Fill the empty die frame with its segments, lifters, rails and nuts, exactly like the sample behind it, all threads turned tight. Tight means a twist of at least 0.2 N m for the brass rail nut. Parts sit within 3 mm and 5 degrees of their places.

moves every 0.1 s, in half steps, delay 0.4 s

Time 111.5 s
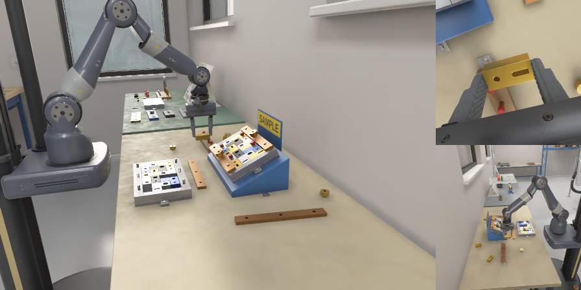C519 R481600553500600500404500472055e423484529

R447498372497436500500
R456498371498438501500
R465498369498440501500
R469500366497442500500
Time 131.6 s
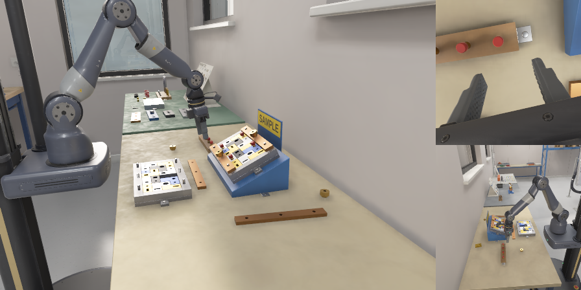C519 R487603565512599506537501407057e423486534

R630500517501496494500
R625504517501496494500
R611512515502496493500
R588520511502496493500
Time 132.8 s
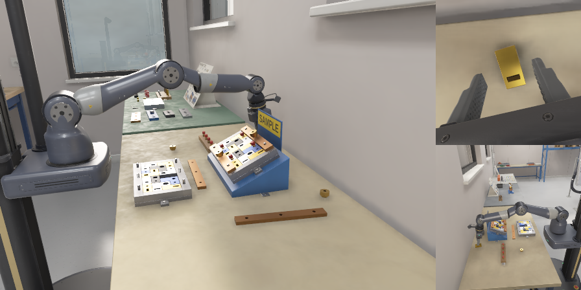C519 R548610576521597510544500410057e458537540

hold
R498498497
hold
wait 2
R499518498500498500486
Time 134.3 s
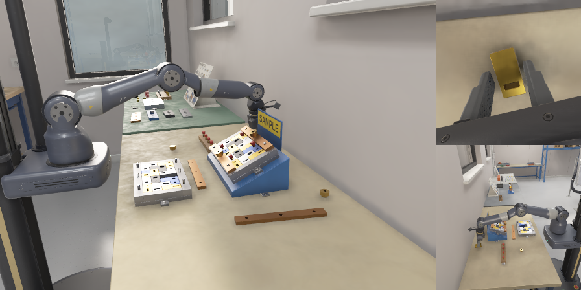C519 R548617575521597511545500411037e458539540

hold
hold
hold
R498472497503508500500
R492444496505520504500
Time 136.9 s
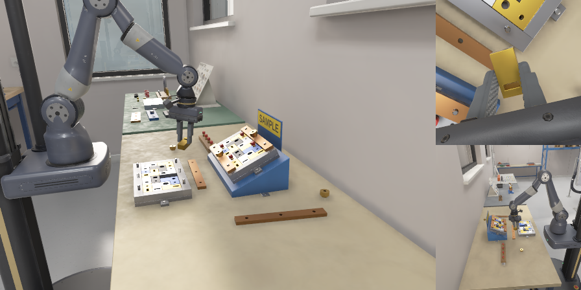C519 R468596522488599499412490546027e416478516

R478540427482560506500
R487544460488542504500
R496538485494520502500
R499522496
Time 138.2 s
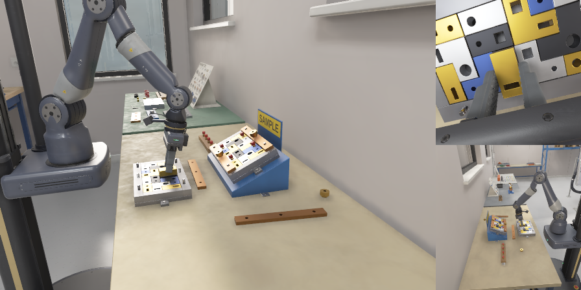C519 R459608490477597494474500597027e423482502

R499508498
hold
hold
R500500500501500502510
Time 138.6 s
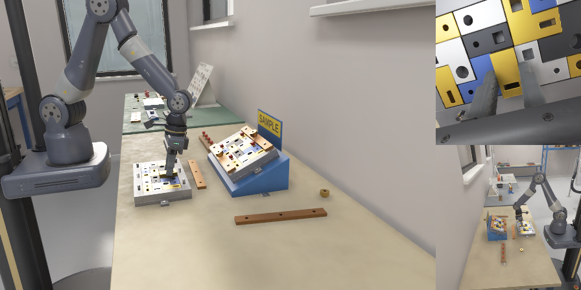C519 R459611490477597494474500597027e425484501

R500500500501500502505
hold
hold
hold
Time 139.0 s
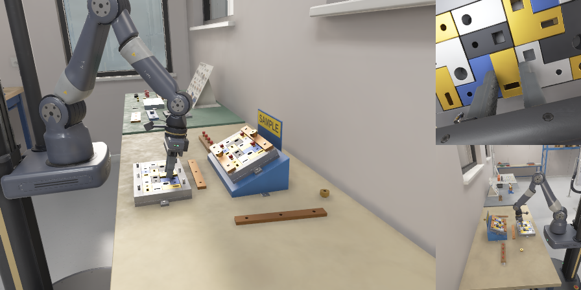C519 R459612490477597494474500597027e426484501

hold
R498472501499498498511
R502442509500496497500
R516428545504490495500
R535436586506486495500
R549454616505482494500
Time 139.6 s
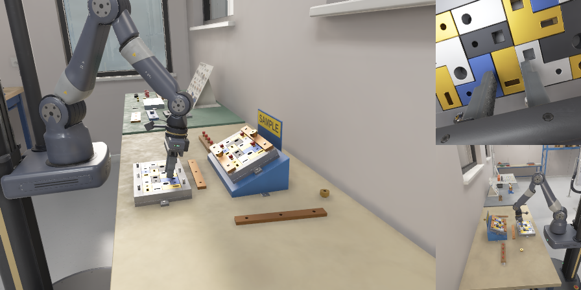C519 R459612490477597494474499597032e426485501

R553476628507480492500
R554490632508478491500
R555498631507478490500
R557500633506478491500
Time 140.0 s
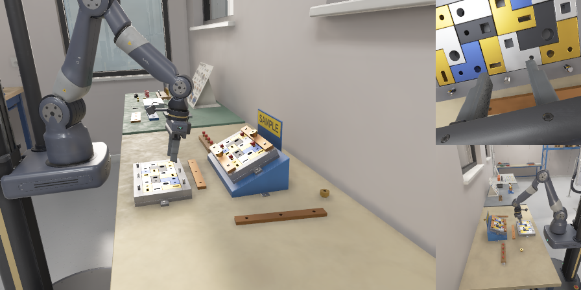C519 R463598499480598495468498595043e418479507

R555502631506478491500
R555506631507478490500
R553512628507478490500
R547526610506480491500
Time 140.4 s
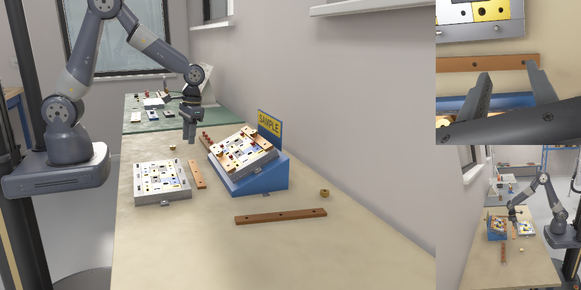C519 R475595527487599496453497588043e420481518

R536540585504482492500
R523544550504486492500
R510540520502490493500
R504524502502494496500
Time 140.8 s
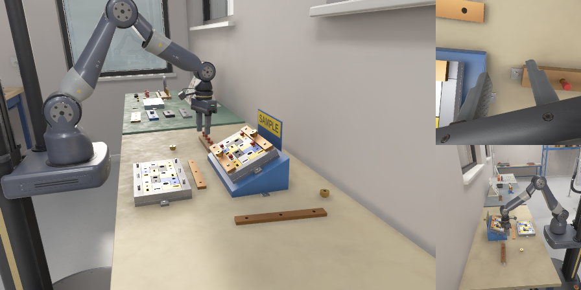C519 R486596556494600498439498579043e427488531

hold
hold
hold
R499512498500500500486
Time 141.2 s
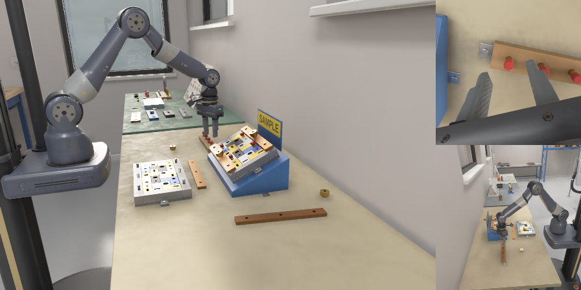C519 R492605568499600499430500572043e432495539

R497524500500500500480
R497528500
R499526498
R499516498
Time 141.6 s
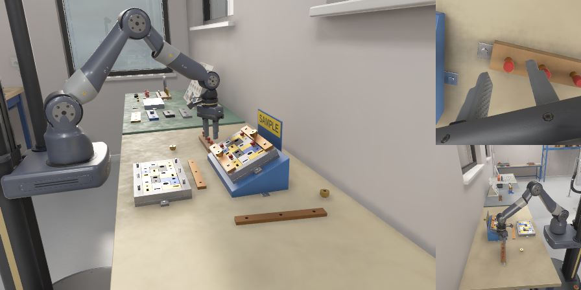C519 R492606569500600500429500571043e433495539

hold
hold
R499498498502500499477
hold
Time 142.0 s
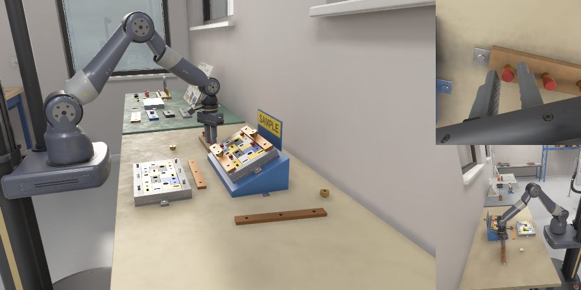C519 R492613569499600500429500571023e435498540

hold
hold
hold
hold
R498486497
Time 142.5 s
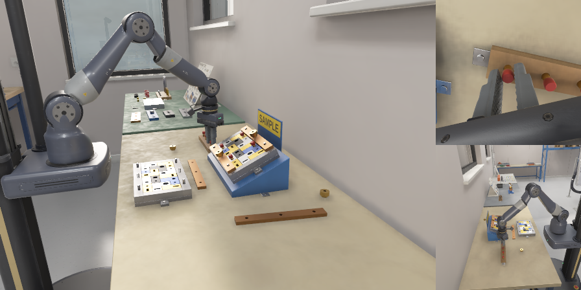C519 R492613569500600500429500571013e435498540

R498472497
R498454497
R493442488
R472442449
R449454408
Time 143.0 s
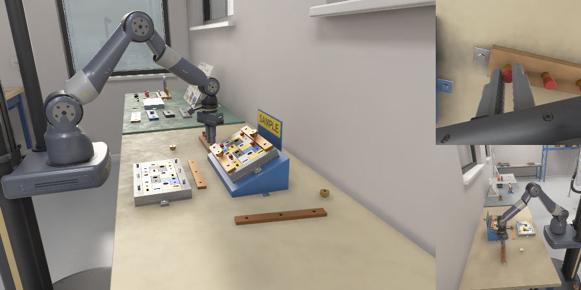C519 R492611569500600501429500571012e435497540

R435472383
R433490377498500501500
R433498373
R433500373
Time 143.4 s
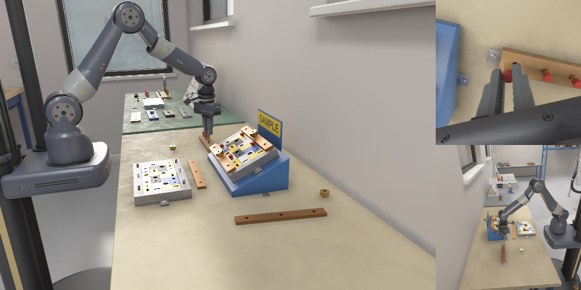C519 R488600561500600501429500571012e429490535

R431500374
R431500374
R431500371
R431500371497500500500
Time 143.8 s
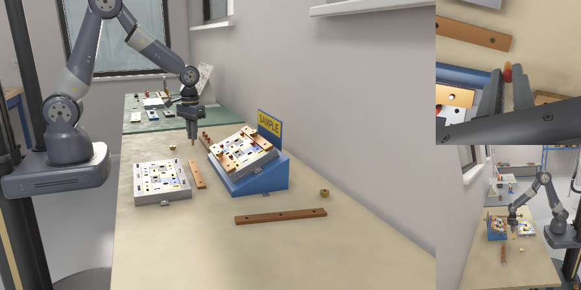C519 R474598535500600501430499571012e417480522

R432500376
R433502377
R440510390
R453520410
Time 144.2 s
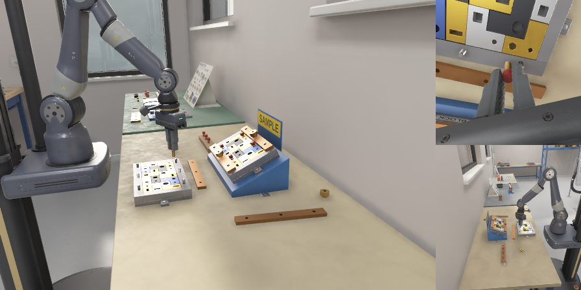C519 R459598508500600501430499571012e407474510

R474530445
R490534477
R498524494498500501500
hold
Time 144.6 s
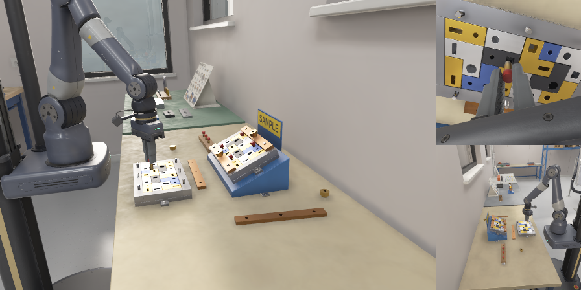C519 R446599484501600501430500571012e399472501

R500500500
hold
hold
hold
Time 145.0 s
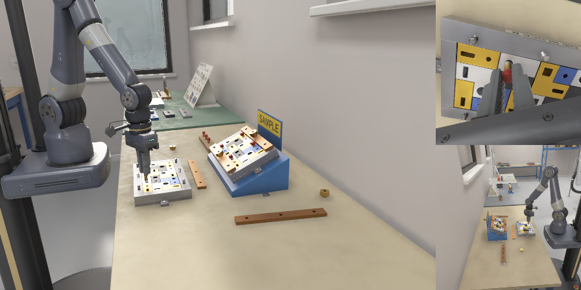C519 R443605479500600500430500571012e403474497

R503500500
hold
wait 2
R498500501501500502500
R500502503
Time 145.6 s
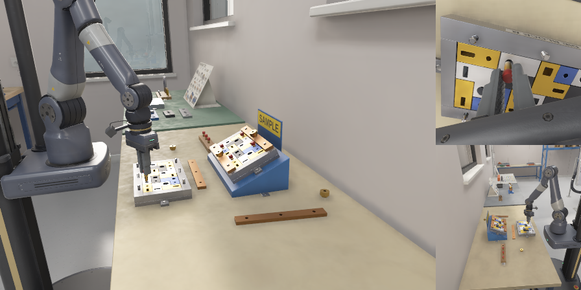C519 R444605479500600500430500571012e404474497

R500504503501500502500
R498506501
R499508498
R499510498
hold
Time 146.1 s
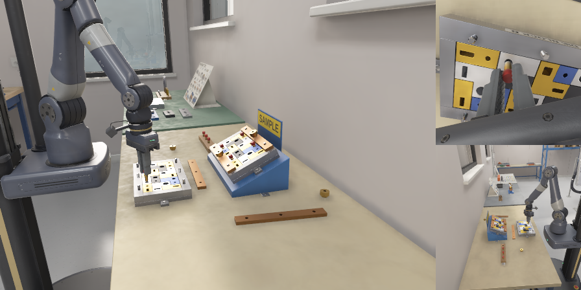C519 R444605479499600501430499571012e404474497

hold
hold
R500510500
R500522500
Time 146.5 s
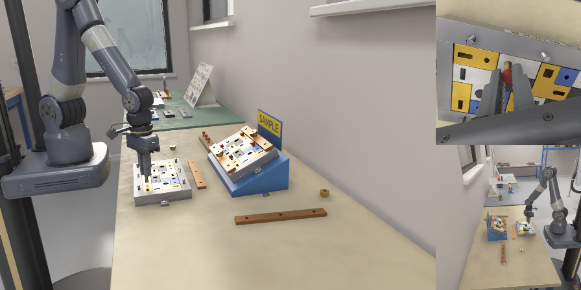C519 R444607479499600501430498571012e406475496

R500522500
R500514500
R500506500
hold
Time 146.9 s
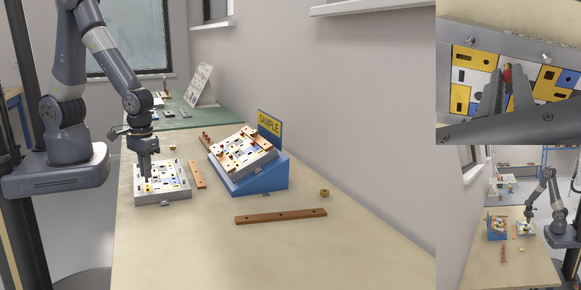C519 R444608479499600501430498571012e407475495

hold
R498504501500500500510
R498504501500500500506
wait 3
R500502500
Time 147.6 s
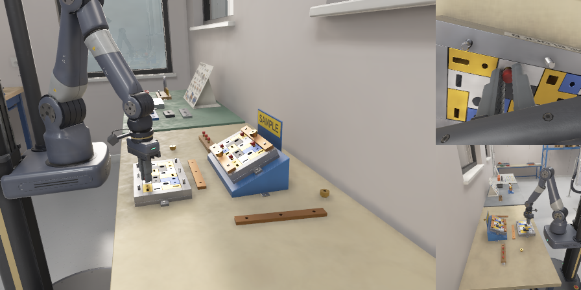C519 R444611479499600501430499571012e410477494

hold
hold
R501476504500498500525
R506456515500496500500
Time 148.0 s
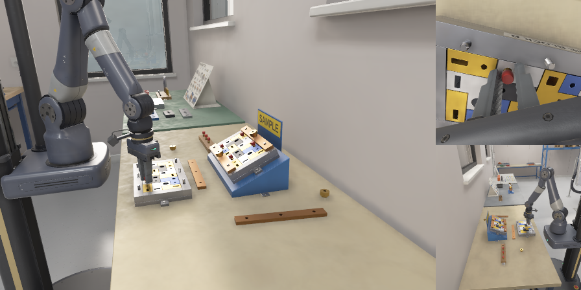C519 R444612479499600501430498571018e410477494

R525460554502492499500
R542476593502490499500
R551490615500486500500
R551496619500486500500
R551500619502486499500
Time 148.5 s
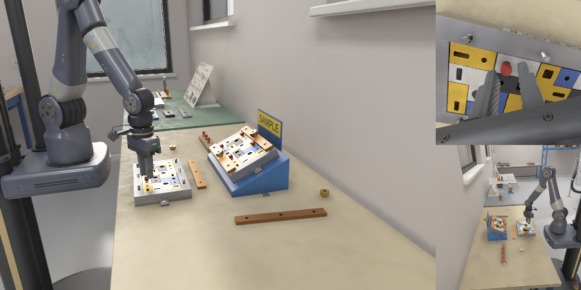C519 R444607481499600501429499570029e406475496

R551500619502484499500
R553500618502484499500
R553500618503484500500
R553500621503484500500
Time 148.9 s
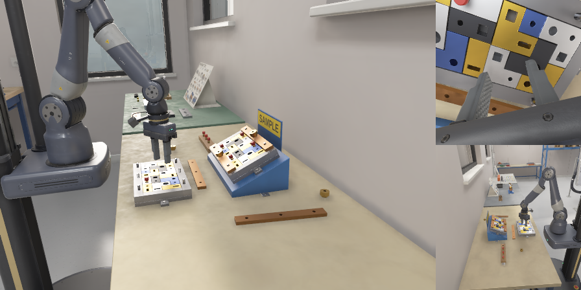C519 R454603503499600500422499563043e408475507

R551500619502484499500
R551500619502482499500
R553500618502482499500
R552500616502484499500
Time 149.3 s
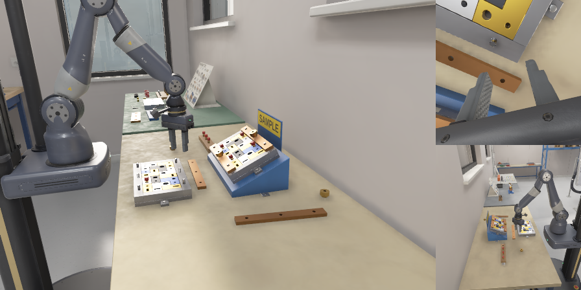C519 R466603529499600500415499553043e415478518

R549500613502486499500
R543502598502486499500
R537506580502486499500
R525512554502486499500
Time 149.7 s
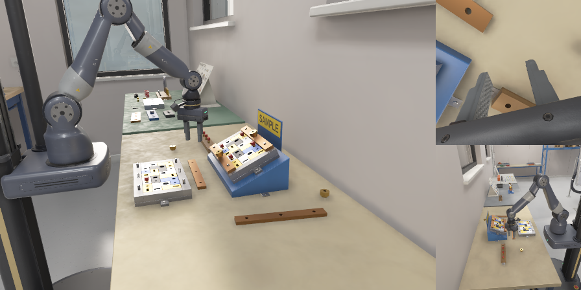C519 R477603554499600500409500542043e423485531

R514516532500488500500
R505510514
R501502502502498499500
R499498498
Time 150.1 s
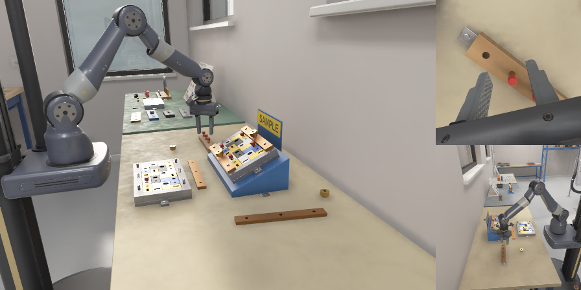C519 R487604576500600500405500532043e429494542

hold
hold
hold
R498498497
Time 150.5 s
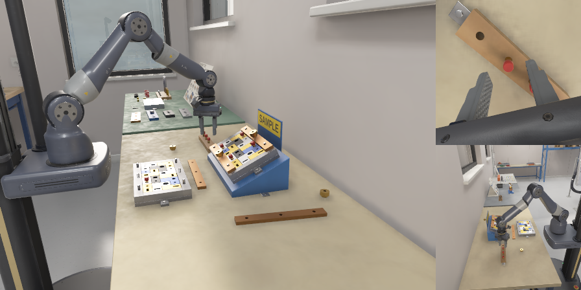C519 R489606581500600500404500527043e431497545

hold
R498498497
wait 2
R499510498500500500486
R500522497500500500480
R499528498
R499524498
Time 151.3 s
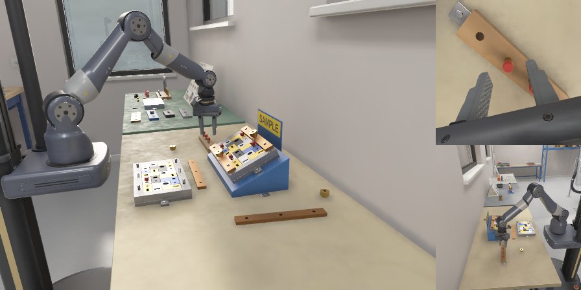C519 R489606581500600500404500527043e431497545

R499514498
hold
R498498497
R498498497500500500477
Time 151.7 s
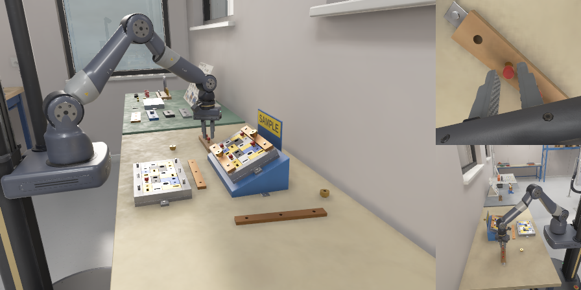C519 R489611581500600500404500527023e433499546

hold
hold
hold
hold
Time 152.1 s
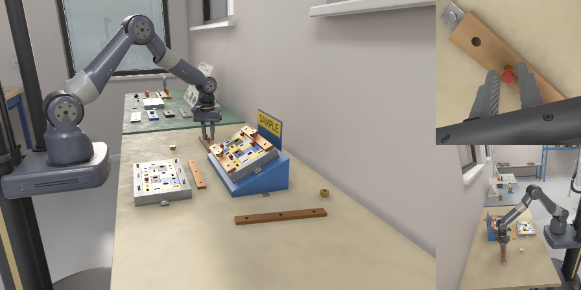C519 R489613581500600500404500527023e433500546

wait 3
R499488498
R499474498
R498454497
R496440488
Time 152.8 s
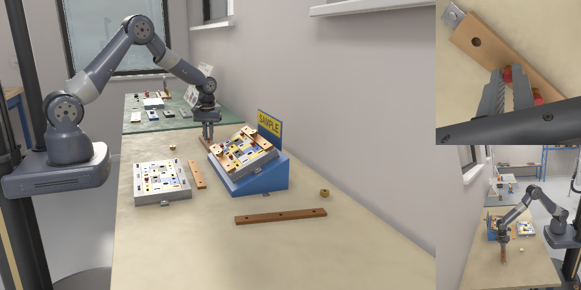C519 R489613580500600500404500527012e434500546

R485440446
R473454400
R465470374
R465486366
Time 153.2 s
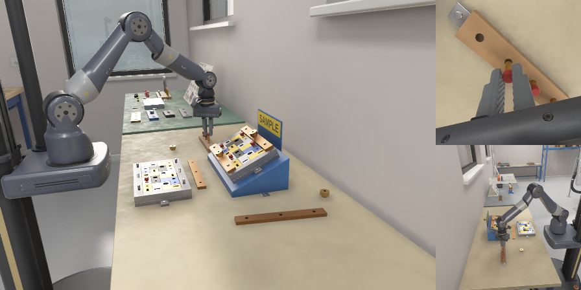C519 R489606580500600500404500527012e432497545

R465496366
R464500365
R464500365
R464500362
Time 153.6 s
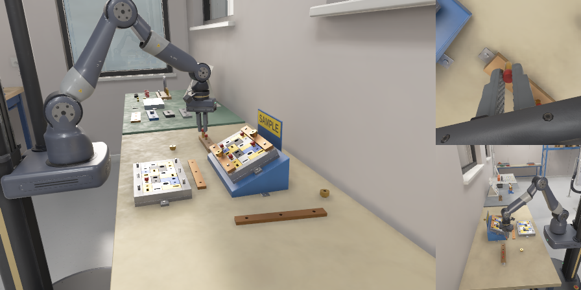C519 R483597559500600501404500527012e424486533

R464500362
R464500365497500500500
R465500364
R465502366
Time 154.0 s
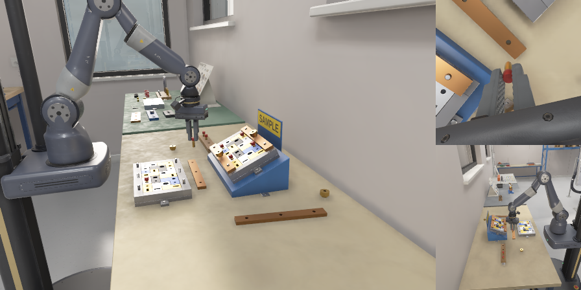C519 R476597530500600501404500527012e418479519

R469510381
R475518404
R485530444
R496534478
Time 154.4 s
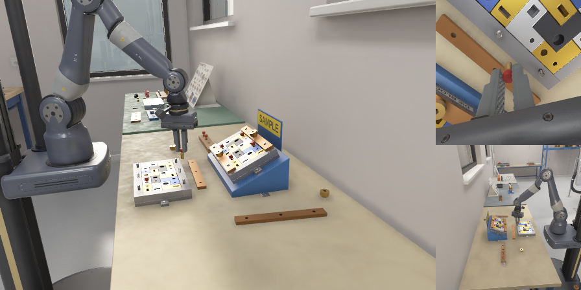C519 R468597501500600501404500527012e412476507

R499524496
hold
R500500500
hold
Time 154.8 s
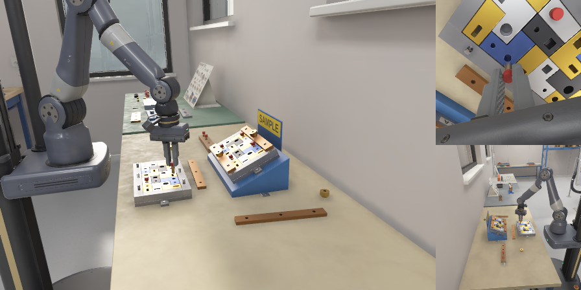C519 R464602484500600501404500527012e412477499

hold
hold
hold
R501500502
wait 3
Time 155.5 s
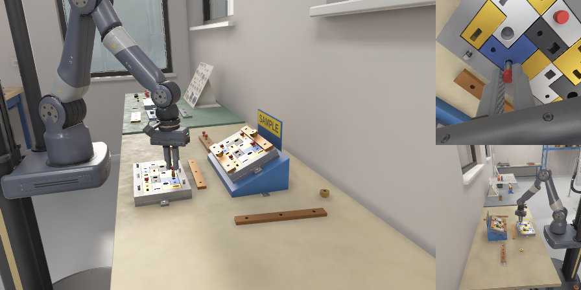C519 R464604484500600500404500527012e415478498

R497500500
R497502500
R497504500
R498506501
R500508500
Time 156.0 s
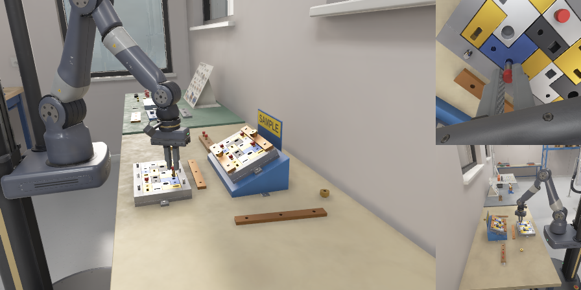C519 R464604484500600500404500527012e415478498

R500510500
hold
hold
hold
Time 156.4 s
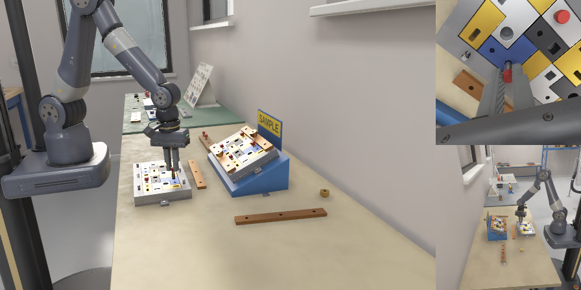C519 R464606484500600500404500527012e416479498

R497510500
R497522500
R500522500
R500512500
R500506500
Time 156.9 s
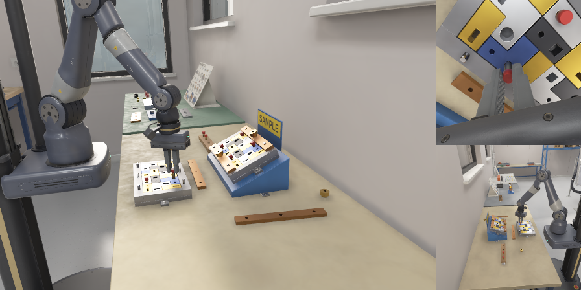C519 R464607484500600500404500527012e417479498

hold
hold
R500502500500500500510
R500502500500500500506
